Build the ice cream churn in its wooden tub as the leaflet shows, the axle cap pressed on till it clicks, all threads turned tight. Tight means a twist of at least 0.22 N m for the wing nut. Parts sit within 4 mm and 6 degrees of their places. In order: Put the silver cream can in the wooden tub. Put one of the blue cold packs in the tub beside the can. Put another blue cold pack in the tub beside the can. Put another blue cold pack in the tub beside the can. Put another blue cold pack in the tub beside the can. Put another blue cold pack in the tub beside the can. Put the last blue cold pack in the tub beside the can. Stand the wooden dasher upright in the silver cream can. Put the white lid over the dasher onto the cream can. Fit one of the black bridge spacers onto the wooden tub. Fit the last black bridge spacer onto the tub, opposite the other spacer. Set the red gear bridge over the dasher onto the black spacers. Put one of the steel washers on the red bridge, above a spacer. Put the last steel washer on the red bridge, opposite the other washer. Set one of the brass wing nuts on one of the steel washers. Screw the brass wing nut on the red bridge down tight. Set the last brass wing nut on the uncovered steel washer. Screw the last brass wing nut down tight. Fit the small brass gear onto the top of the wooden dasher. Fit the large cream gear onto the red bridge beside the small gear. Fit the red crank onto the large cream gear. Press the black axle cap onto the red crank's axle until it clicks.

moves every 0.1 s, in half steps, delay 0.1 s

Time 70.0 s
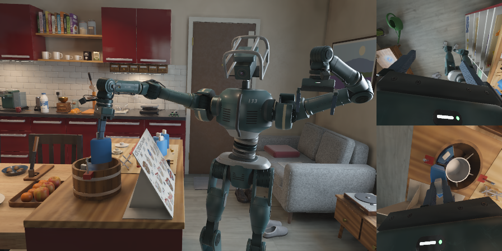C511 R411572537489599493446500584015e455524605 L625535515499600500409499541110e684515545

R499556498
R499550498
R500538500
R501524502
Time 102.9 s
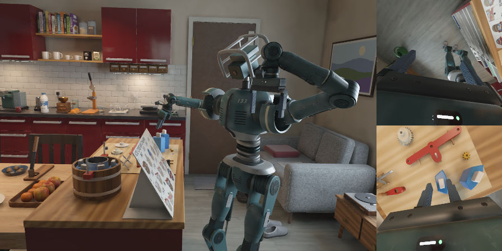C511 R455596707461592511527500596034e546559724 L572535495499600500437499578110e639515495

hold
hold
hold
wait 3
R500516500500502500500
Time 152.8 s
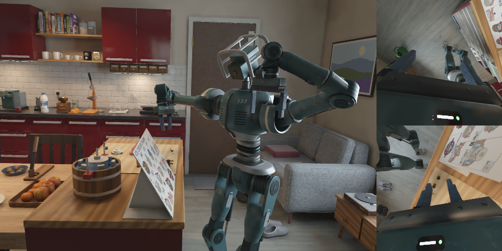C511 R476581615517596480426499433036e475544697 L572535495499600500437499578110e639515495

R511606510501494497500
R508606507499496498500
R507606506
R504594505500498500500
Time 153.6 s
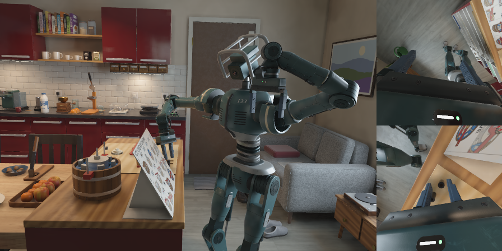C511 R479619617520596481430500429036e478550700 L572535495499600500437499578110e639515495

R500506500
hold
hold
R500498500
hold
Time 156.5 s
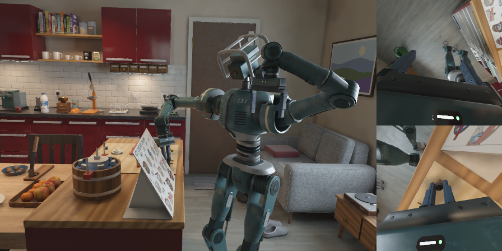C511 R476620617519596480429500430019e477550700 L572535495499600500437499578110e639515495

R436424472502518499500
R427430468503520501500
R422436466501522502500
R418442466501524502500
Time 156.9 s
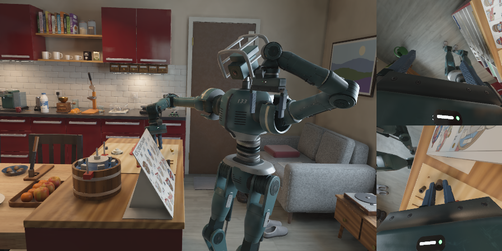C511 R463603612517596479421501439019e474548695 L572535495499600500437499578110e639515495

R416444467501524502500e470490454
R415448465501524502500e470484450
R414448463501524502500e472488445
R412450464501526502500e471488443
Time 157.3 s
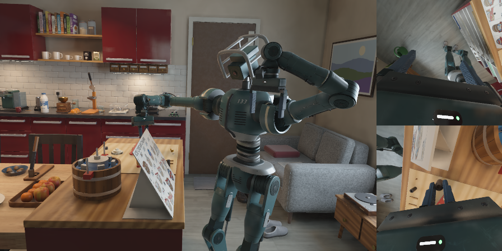C511 R445590604512597477411500454019e467546685 L572535495499600500437499578110e639515495

R412452464499526503500
R413452466499526503500
R412452464498526501500
R411456465498526501500
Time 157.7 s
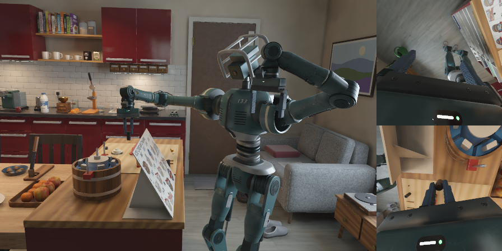C511 R423578596507597475403500475019e460542667 L572535495499600500437499578110e639515495

R411462465499524503500
R420480467499522503500
R433498474499520503500
R457512485499512503500
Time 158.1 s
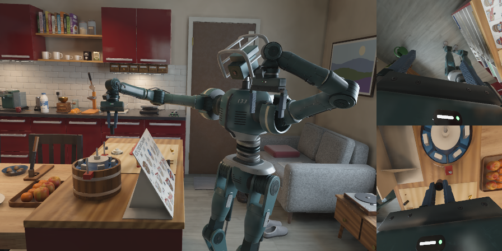C511 R407571589503596473400501490019e458538653 L572535495499600500437499578110e639515495

R480520494
R493516499501502502500
hold
hold
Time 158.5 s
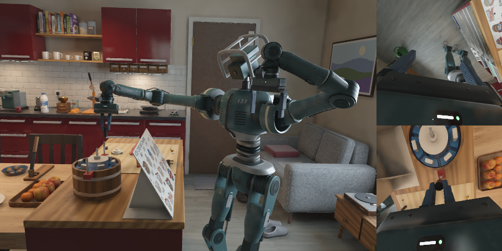C511 R401574587501596473400500496019e458538647 L572535495499600500437499578110e639515495

hold
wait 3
R496516491499500498500
R492528482497500499500
R493530486
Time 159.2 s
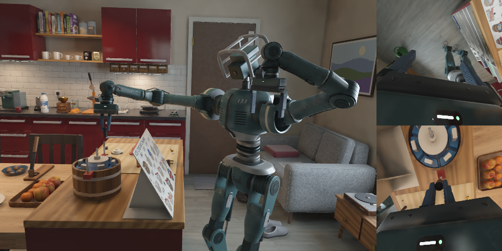C511 R401575586501596472400500496019e458539646 L572535495499600500437499578110e639515495

R497524493
R499518498
R500516500
R501526502
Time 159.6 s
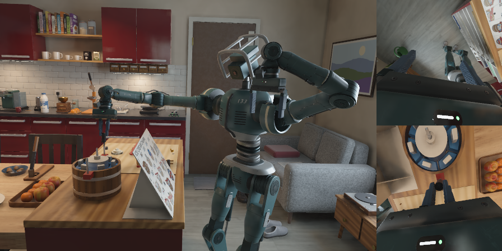C511 R400581584501596472400500496019e458541644 L572535495499600500437499578110e639515495

R500536500
R500544500
R502548499
R500546500
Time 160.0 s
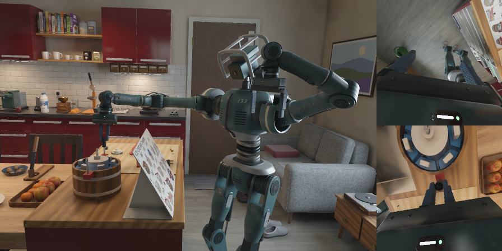C511 R400588584501596472400500496019e458545645 L572535495499600500437499578110e639515495

R498538501
R500526500
R500514500
R501506502
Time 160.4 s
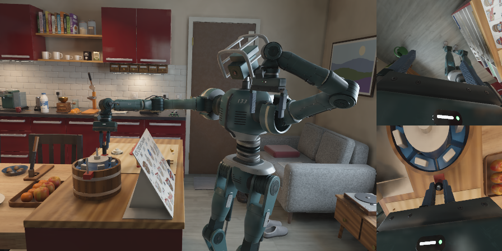C511 R400597584501596472400500496019e458549646 L572535495499600500437499578110e639515495

hold
hold
R500504500501500497510
hold
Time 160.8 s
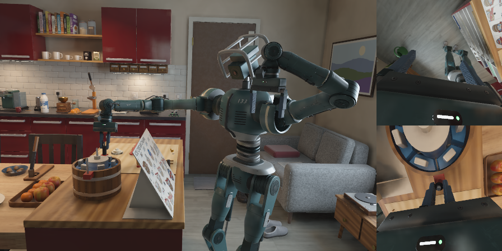C511 R400597584501596471400500496019e458549646 L572535495499600500437499578110e639515495

hold
hold
hold
hold
R500478500
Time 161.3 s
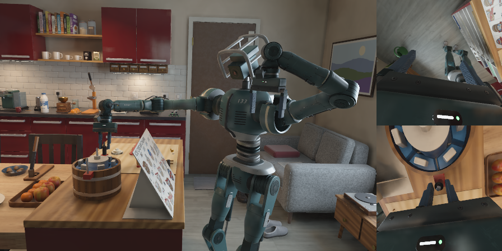C511 R400597584502596472400501496029e458549645 L572535495499600500437499578110e639515495

R500454500
R500428500
R500414500
R500416500
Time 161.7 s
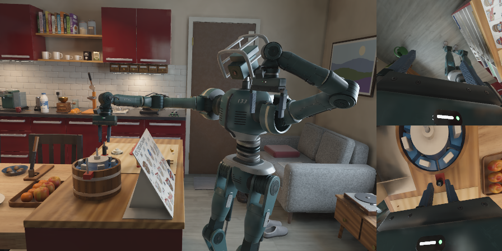C511 R400586584502596472400501496029e458545645 L572535495499600500437499578110e639515495

R500432500
R500452500
R500472500
R500488500
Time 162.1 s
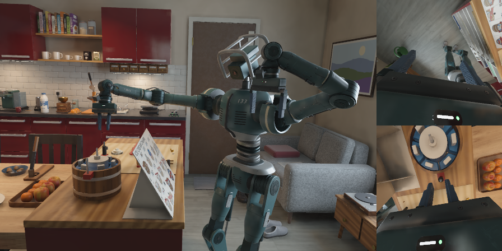C511 R400572584502596472400501496029e459538642 L572535495499600500437499578110e639515495

R500496500
hold
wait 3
B501502501
B501503503
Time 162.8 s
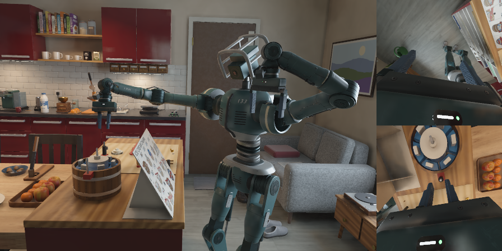C511 R400571584502596472400501496029e459537641 L572535495499600500437499578110e639515495

B502504504
B503505504
B503507504
B503507505
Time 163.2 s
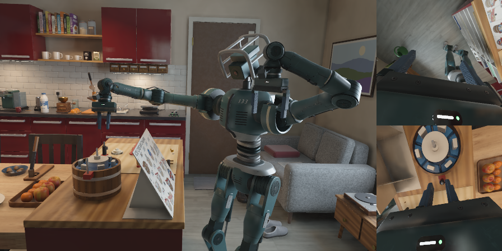C511 R401571580502596472400501495029e459537637 L574535493499600500436499577110e641515493

B504508506
R500500500 B504509507
B504509507
B505509508
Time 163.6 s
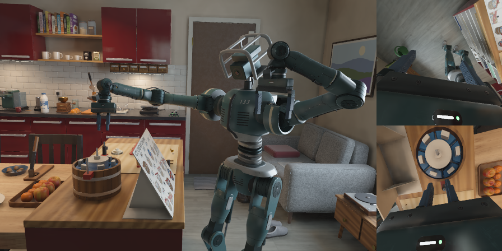C511 R403571573503596472400501494029e460537632 L577535490499600500435499576110e644515491

B505509508
B504509507
B504509507
B504509507
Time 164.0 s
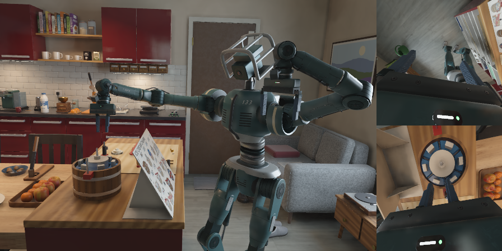C511 R404572565503596472400501491029e460537625 L580535485499600500433499574110e647515488

B504508506
B504508506
B504507505
B503506505
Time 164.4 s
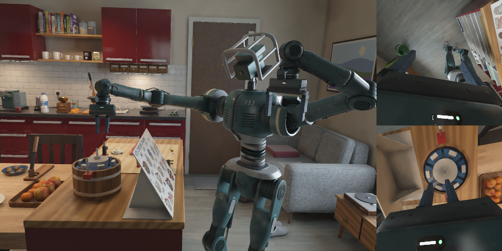C511 R406572557504596472401501489029e461537619 L584535481499600500432499573110e651515486

B502504504
B502503503
B501502502
hold
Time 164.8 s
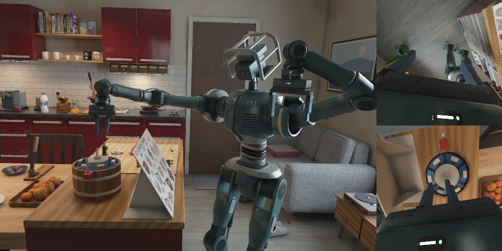C511 R408571553504596472401501488029e461537615 L586535479499600500431499572110e653515484

B501504502
B505510507
B509517513
R501500493501500502500 B510521516
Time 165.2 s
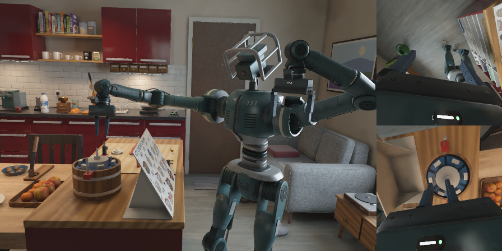C511 R409571548505596472401501487029e462537608 L589535477499600500430500571110e657515482

B509519515
B505511509
B506501502
B513493499
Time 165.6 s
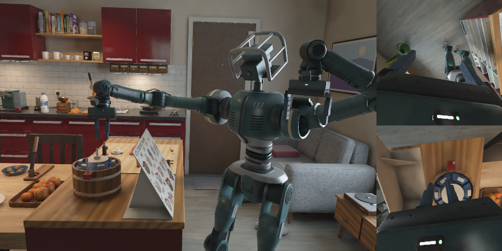C511 R414571533505596473401500483029e464537599 L596535468499600500427499568110e662515478

B520490500
B519491500
hold
hold
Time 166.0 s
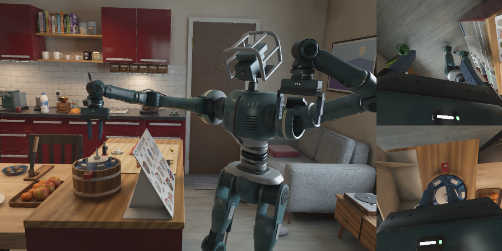C511 R406572531505596472401501483029e457537596 L588535466499600500427499569110e655515475

hold
hold
hold
hold
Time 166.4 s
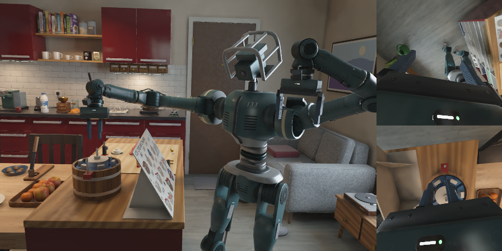C511 R406571531505596472401500483029e456537596 L588535466499600500427499569110e654515475

hold
R503498501
hold
hold
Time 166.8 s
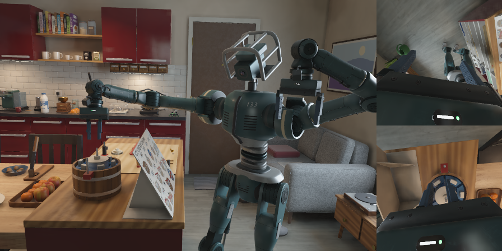C511 R406571531505596472401500483029e456537596 L588535466499600500427499569110e654515475

R513498518500496500509
R530494541500492500500
R544490566500490500500
R554490578500486500500
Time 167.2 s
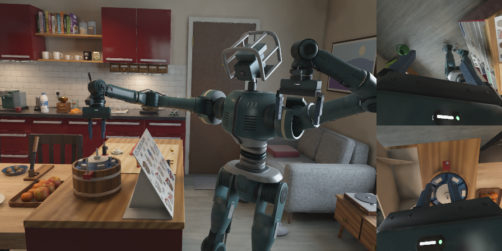C511 R409571535505596473402500480038e455538604 L588535466499600500427499569110e654515475

R562490586502484499500
R565488587502484499500
R563488588501484497500
R561488588501484497500
